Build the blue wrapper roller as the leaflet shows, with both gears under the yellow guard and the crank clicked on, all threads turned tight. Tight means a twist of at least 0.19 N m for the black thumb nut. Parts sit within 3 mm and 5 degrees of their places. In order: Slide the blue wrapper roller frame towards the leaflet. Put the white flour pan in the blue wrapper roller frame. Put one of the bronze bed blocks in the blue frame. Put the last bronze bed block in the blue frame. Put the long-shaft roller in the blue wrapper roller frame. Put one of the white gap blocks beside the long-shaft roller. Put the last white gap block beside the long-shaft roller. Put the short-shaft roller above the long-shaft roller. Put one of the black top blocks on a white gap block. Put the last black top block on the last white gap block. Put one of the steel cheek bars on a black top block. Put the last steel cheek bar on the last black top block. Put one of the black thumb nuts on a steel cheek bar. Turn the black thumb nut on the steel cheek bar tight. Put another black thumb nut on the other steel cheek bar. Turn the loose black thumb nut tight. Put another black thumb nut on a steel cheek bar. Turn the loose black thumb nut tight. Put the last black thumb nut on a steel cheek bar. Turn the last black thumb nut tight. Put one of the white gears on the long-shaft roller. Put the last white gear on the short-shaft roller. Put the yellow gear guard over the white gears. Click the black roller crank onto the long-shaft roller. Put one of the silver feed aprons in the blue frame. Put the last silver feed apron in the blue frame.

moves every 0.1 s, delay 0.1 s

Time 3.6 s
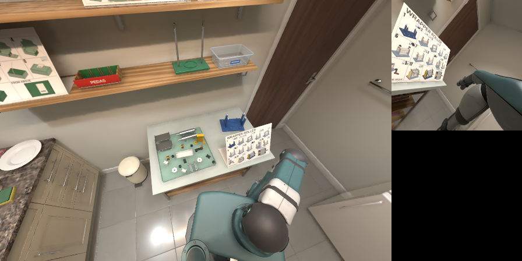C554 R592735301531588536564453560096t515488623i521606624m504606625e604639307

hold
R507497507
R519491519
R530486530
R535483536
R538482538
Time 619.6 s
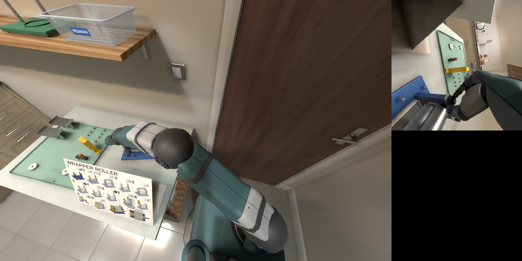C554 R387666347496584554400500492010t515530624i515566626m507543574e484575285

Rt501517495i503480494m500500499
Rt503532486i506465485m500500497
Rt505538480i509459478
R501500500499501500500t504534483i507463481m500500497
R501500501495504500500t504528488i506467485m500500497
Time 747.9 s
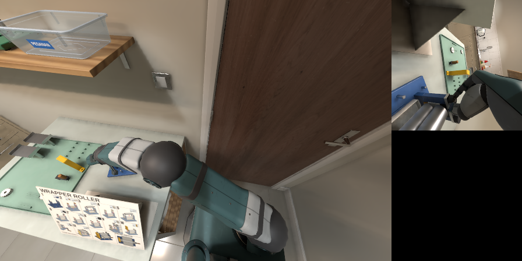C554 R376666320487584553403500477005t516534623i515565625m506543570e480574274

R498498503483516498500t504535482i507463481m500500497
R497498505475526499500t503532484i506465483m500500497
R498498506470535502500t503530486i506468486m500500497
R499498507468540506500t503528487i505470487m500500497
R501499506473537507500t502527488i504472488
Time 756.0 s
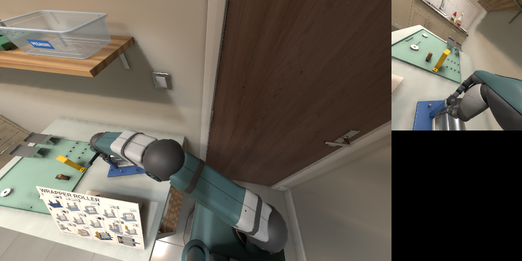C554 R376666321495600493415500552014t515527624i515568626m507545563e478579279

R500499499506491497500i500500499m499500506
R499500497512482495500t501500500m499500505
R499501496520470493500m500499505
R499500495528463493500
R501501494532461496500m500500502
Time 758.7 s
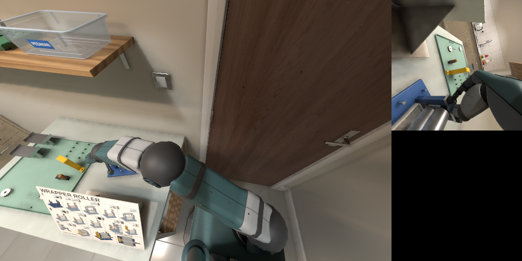C554 R375666320494590542401499488007t514532624i516563625m506544568e479576275

R501498508468541506500t505519494i504479493m500500497
R503499507474537507500t506517494i503482494m500500497
R503500506481528507500m500501498
R503500504490516505500t509517495
R503499503496506502500t510520494i501481493
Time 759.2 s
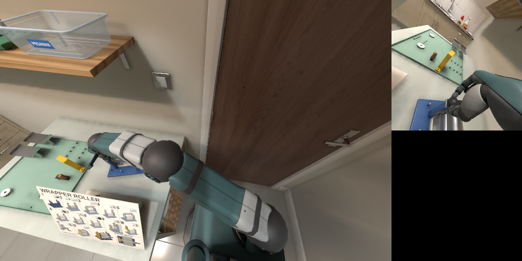C554 R375666321497600496412499547008t510531623i517563625m506544563e478579279

Rt511522492i502479492
hold
R501499500t512522493
Rt512521493
hold
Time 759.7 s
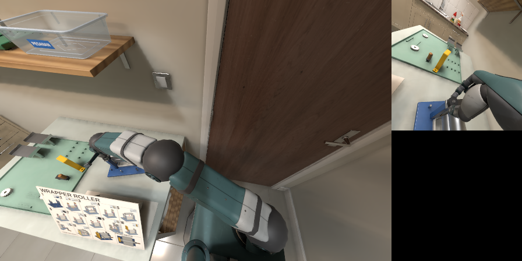C554 R375666321495600493415500552008t511531623i517563625m506545563e478579279

hold
Rt512520493i501480492
R502500502t506510498i500490497
R503500503t500499500i501500500
Rt500498500i501502500
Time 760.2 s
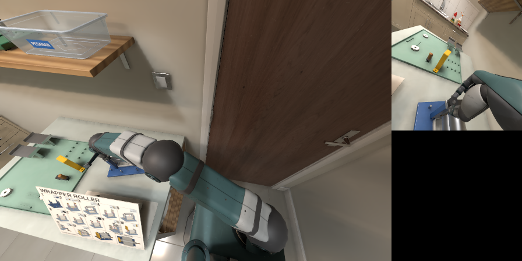C554 R375666320495600493414499552009t511530624i516563625m506545563e478579279

R503500503t500496500i501504500
R502500502500500500500t501494500i499506500m500499503
R501500501501498499500t503495501i499506500m500499507
R500499499505493497500i498503500m500498507
R500500498509486495500t503499501m500500507
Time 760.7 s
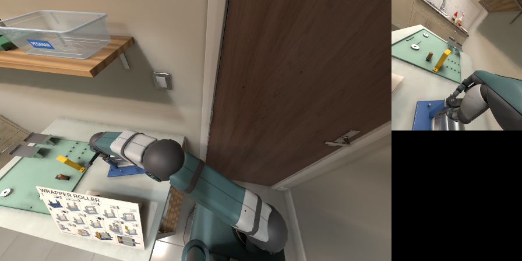C554 R375666321496600494413500550018t512524624i517571626m506544567e478579279

R499500496518474494500t502500500m500500505
R499500495526464493500
R500500494531461495500
R502502495532464498500
R503501496526473501500m500500501
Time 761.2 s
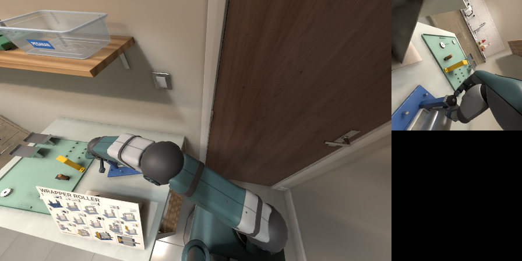C554 R375666321498594534400499498018t515523624i516571626m506543574e478578276

R502501497518483502500
R501500498509492502500
hold
hold
R500500500500500500500t500505500i499495500
hold
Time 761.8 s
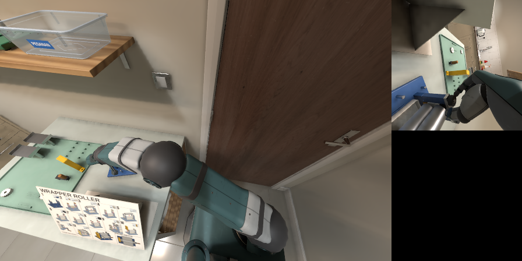C554 R375666320487584553403500476018t515523624i516571626m506543574e480574274

Rt500505500i500494500
Rt500505500i500494500
Rt500500499i500498500
Rt501509497i502488496m500500499
Rt502520493i504478492m500500497
Rt503528489i505471487
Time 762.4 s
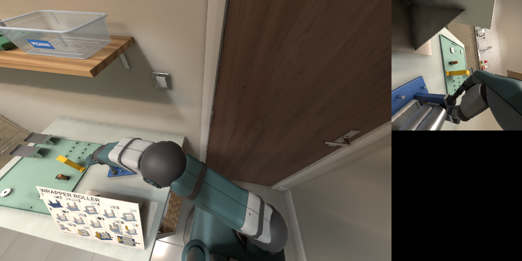C554 R375666320487584553403500476010t515530624i515566626m506543574e480574274

R501499500499501500500t504535484i507464482m500500497
R501499500495504499500t504536483i506462480m500500497
R500499500489509498500t504536482i505461479m500500497
R500498502480519498500t506535483i507463481m500500497
R500497504472529499500t507532486i506467484m500500497
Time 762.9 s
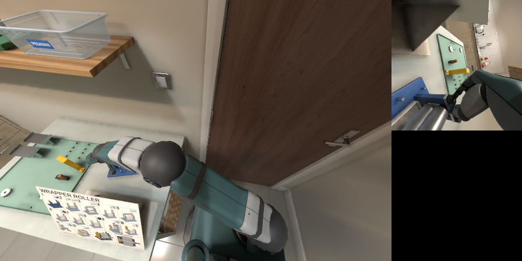C554 R375666321491587548402499483006t513532623i516563625m507543569e479575275

R501497505468537502500t509528488i505471487m500500497
R502498505469540505500t510524491i505475490m500500497
R503498504475535507500t512520493i503479492m500500497
R504499503482526507500t514517495i503483494
R504499502491514504500t515515496i502485495m500501498
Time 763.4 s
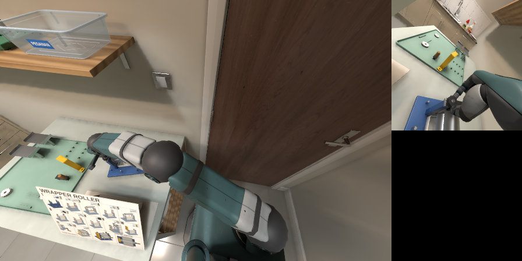C554 R375666321499600501409499541005t507533623i515562625m507543565e478580278

Rt515513496i502487495
R501499498499501500500t513512497i502487496m500501499
Rt510513496i502486495
R499499497t510519493i503480493
R500499499t510521492i504479492
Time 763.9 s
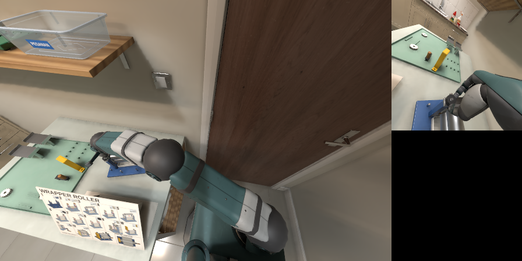C554 R376666322495600493415500552005t513533623i515562625m507545563e478579279

Rt510522492i504478492
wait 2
R499500496t508519493i502481493
R498500495t504508498i501492498
Rt500499500i501501500
R498500495500499500500t501497500i501503500
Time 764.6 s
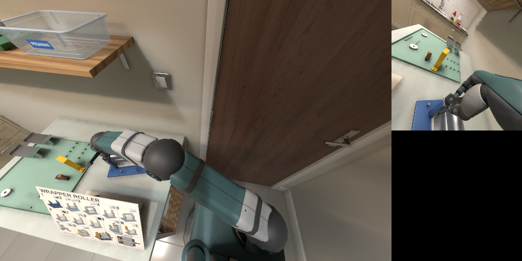C554 R376666322495600493415500552005t513533623i515562625m507545563e478579279

R499500496t502495500i501504500
R499500497501498499500t503492500i500506500m500499504
R500500499504493497500t503492501i500506500m500498507
R500500499509486496500t501495501i499504500m500499509
R499500497518474494500i499500500
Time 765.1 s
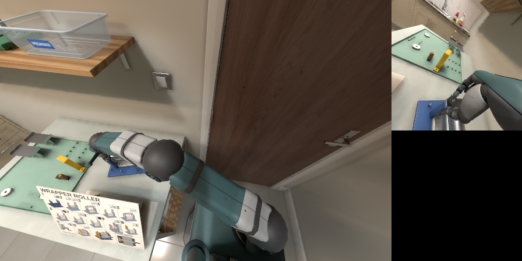C554 R375666321498600495412500548017t515525624i516570625m507543566e478579279

R499500495526464493500m499501505
R501501494531461495500t500501500
R502501494532464498500
R502501495526473501500m500500501
R502501496518483502500
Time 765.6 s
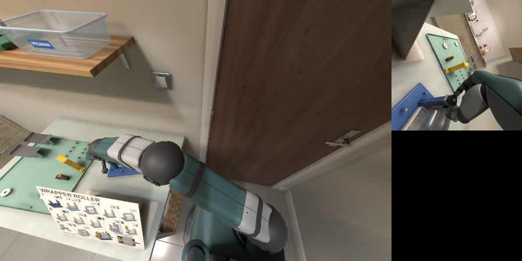C554 R375666321496592539400499492019t515523624i515571625m506543574e479576276

R501501499509492501500
R501500500
R500500499
R500499499500500500500
Rt500505500i500495500
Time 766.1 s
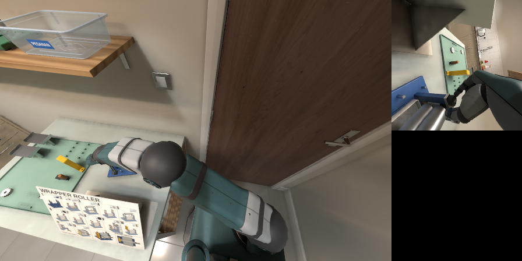C554 R375666320487584553403500476018t515523624i515570625m506543574e479574274

hold
Rt500505500i500494500
Rt500505500i500499500
Rt500501500i500497500
Rt501511497i502487496m500500499
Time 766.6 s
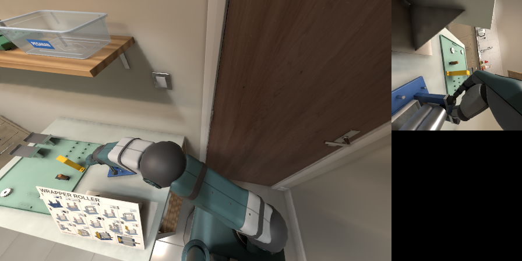C554 R375666320487584553403500476011t515529625i515567626m506543574e479574274

R501500501t503525490i505472489m500500497
Rt504533485i506464483
R501500500499501500500i504466483m500500497
R500500500495504499500t505537481i501462479m500500497
R500498503489510498500m500500497
R499497506480520499500t509536482i506465482m500500497
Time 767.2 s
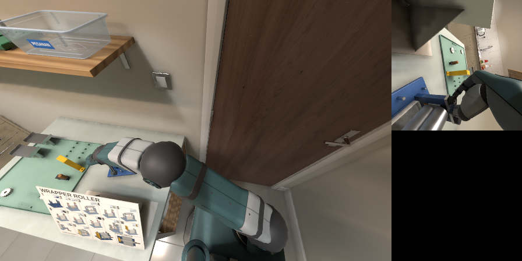C554 R375666320488585551402500478007t513531624i517563625m506543570e479574274

R499497508473529500500t509532485i505468485m500500497
R500497510469537503500t507528487i504472487m500500497
R501498511469541506500t504525490i503474489m500500497
R503498511475536507500t505523491i503476491m500500497
R504498509483526507500i501478491m500501498
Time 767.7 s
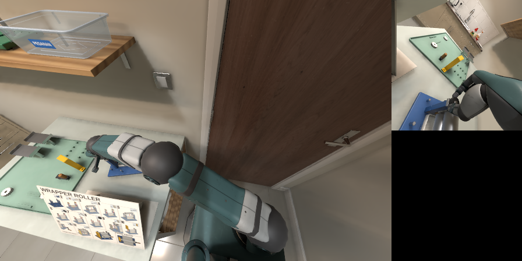C554 R375666320502600509405499530005t513533623i519562625m506543565e478579278

R503498507491514505500t508525490i498476489m500501498
R504498508497506502500t511524491i500477490m500501499
Rt511522491i499478490
Rt506520493i501480492
R501500501500500500500
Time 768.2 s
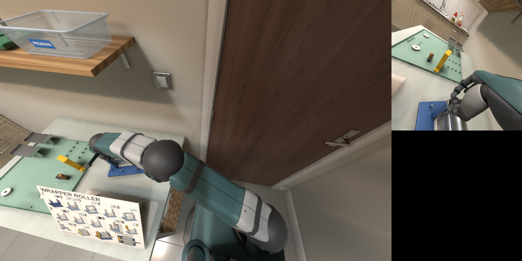C554 R375666320495600493414500552005t514532623i522561625m506545563e478579279

hold
Rt506520493
hold
R503499504
Rt504513496i500486495
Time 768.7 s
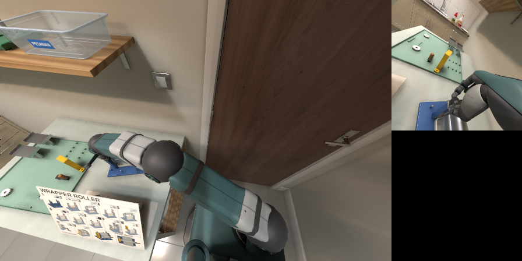C554 R375666319495600493414500551006t511532623i519561625m506545563e478579278

R504499506t501503499i500497499
R504499507500501500500t500498500i500501500
R504499507t500497500i500503500
R504499506t500493500i500505500m500500501
Rt502493501i499506500m500499505
R500500499502497499500i498507500m500498507
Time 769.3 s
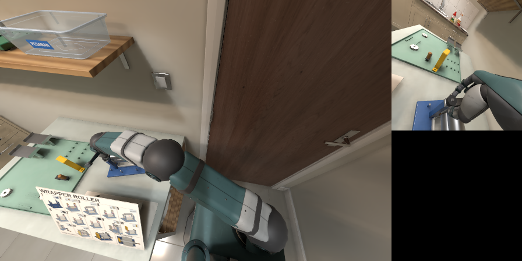C554 R375666321495600493415500552014t512527623i520567625m506545563e478579279

R499500498505491497500t502498501i496503500m500498508
R499500497511483495500t502500500i497500500m500500506
R499500496519472493500m500501504
R500500495527464493500t501500500i499499500
R501501494531462496500
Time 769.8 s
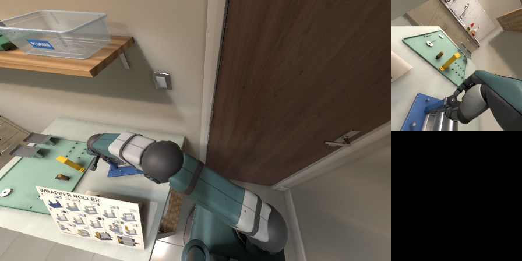C554 R375666321502599514403499523018t515524624i516571626m506543573e478579278

R502501494531466499500m500500501
R503501496525475501500
R502501498517485502500
R501501500508493501500
hold
